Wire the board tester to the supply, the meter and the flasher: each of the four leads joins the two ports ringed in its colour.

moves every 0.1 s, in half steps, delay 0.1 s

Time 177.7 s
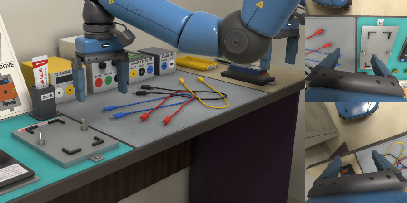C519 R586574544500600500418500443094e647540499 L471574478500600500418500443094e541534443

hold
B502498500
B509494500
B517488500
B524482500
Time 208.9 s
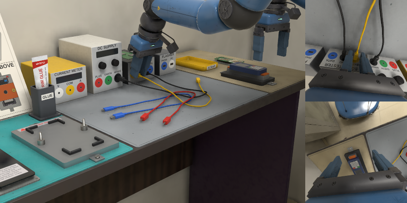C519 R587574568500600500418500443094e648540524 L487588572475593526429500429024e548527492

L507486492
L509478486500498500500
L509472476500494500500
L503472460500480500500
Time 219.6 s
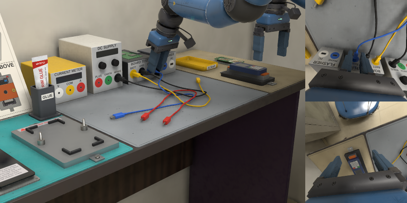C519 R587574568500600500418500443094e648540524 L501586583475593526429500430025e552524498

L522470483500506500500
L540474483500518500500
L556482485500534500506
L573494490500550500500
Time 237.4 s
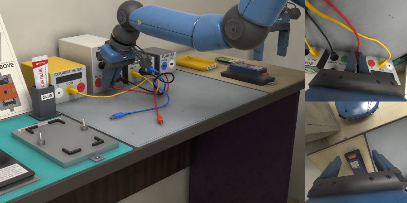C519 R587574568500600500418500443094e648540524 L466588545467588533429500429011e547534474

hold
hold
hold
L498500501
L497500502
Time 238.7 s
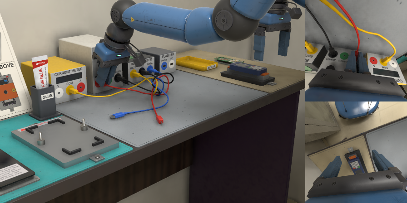C519 R587573568500600500418500443094e648540524 L462588549468589533429500430011e542530479

hold
hold
hold
L485500514504500505500
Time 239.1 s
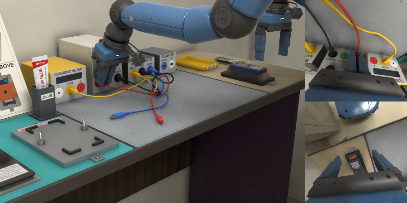C519 R587573568500600500418500443094e648540524 L462588549469589532429500430011e541530479

L488500511
L495500506
L498500501
L503500498
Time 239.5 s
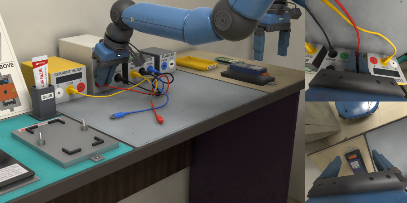C519 R587574568500600500418500443094e648540524 L462588549467589533429500430011e543531478

L505500496
hold
L505498496
hold
hold
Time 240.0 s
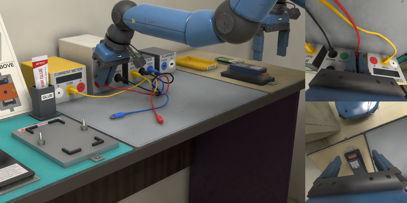C519 R586574569500600500418500443094e648540524 L462588549467588534429500430011e544532477

L506498495499500498513
hold
hold
L506498495500500500500
hold
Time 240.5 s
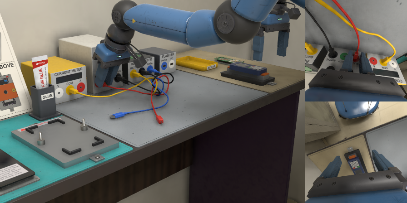C519 R587574568500600500418500443094e648540524 L463588548467588533429500430024e544532477

hold
hold
hold
hold
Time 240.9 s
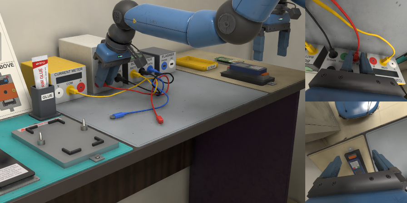C519 R587574568500600500418500443094e648540524 L463588548467588534429500430024e544532477

L504494495
L508486491
L514476485500496500500
L517470480500492500500
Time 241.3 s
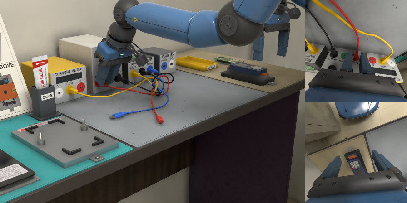C519 R587574568500600500418500443094e648540524 L465585546466588533430500429024e546533476

L524474469499478498500
L527478460499462498507
L531490452499444498500
L535498446498432497500
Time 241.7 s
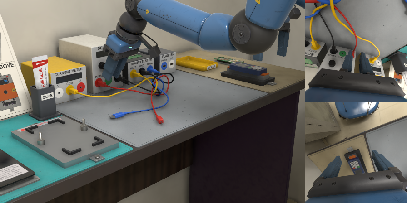C519 R587574568500600500418500443094e648540524 L471580538460589522452500412030e553537471

L536502445498426497500
L537504442499424496500
L537504442499424496500
L540504443499424496500
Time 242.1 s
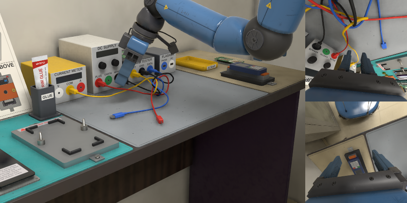C519 R587574568500600500418500443094e648540524 L481581524458590494515500401031e559539469

L541504444502424496500
L542504443502422496500
L544504445502424496500
L545504446502424496500
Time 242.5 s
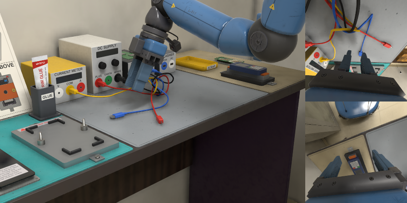C519 R587574568500600500418500443094e648540524 L490582511470592474567501426031e561539468

L543504448502422496500
L542504449503424498500
L540506453510430503500
L538508457516438508500
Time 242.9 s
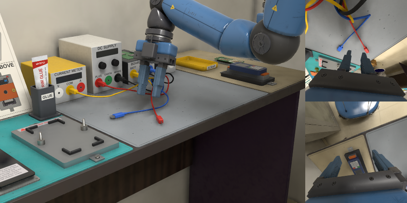C519 R587574568500600500418500443094e648540524 L498583502486593467594503467031e562540465

L530512467513450508500
L522514476508464504500
L513512488503480500500
L505510496500492497500
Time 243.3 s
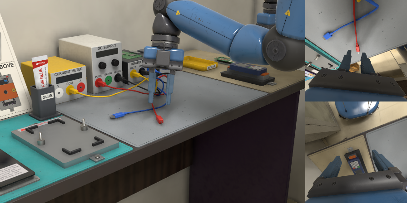C519 R587574568500600500418500443094e648540524 L504586496491595470600508495031e566542460

hold
hold
hold
hold
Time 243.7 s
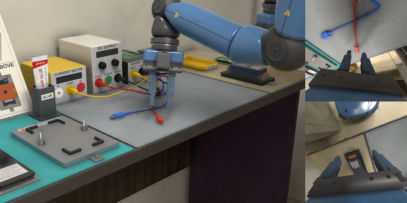C519 R587574568500600500418500443094e648540524 L504586496493595470600506496031e566542460

hold
hold
hold
L499502498499490498500
L499504498495480496500
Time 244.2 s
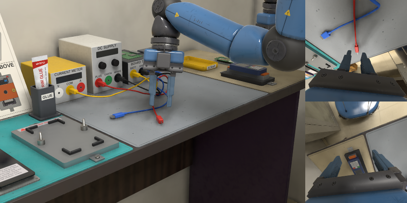C519 R587574568500600500418500443094e648540524 L504586496493595470600506497031e565542461

L497508500496476495500
L500508500498484497500
hold
hold
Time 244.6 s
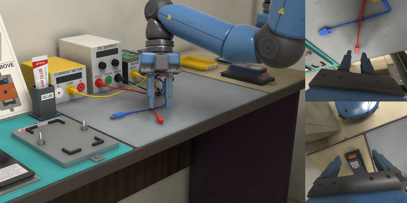C519 R587574568500600500418500443094e648540524 L503588496500594467599504511031e562541463

hold
L498502501507494502500
L496508505511486504500
L498514504508480501500
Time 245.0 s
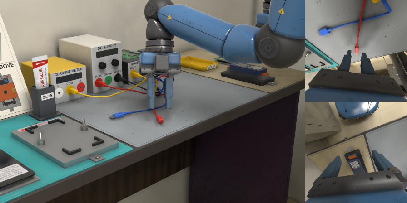C519 R587574568500600500418500443094e648540524 L503588497500595470599505514031e563541462

L498520504504476495500
L500522503500482493500
L502520499495492494500
L502512499496498495500
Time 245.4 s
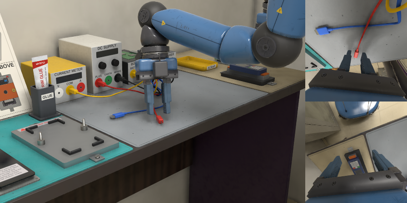C519 R587574568500600500418500443094e648540524 L503593497507596472596501528031e560540463

L500508500
hold
hold
L500498500500500500469
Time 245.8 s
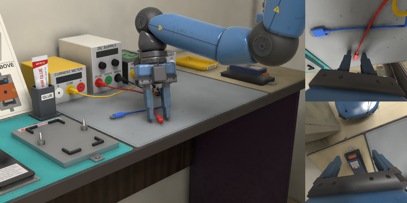C519 R587574568500600500418500443094e648540524 L503595497509595471596500528031e560540464

hold
hold
hold
L502500499
